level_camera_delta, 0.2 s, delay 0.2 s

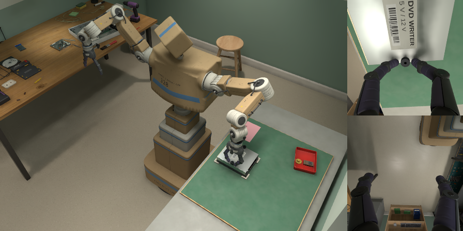R -525 1119 1557, 0 100 0, 80 0 -60, 126, tips 0 -74 146, 0 74 147. L 285 1308 968, 0 100 0, 77 0 -64, 25, tips 0 21 146, 0 -21 147. Base. Camera 1386, -1 70 71, 100 2 0

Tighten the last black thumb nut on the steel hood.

R500500500 L500500500501391500499t500500500i500501500 B500500500
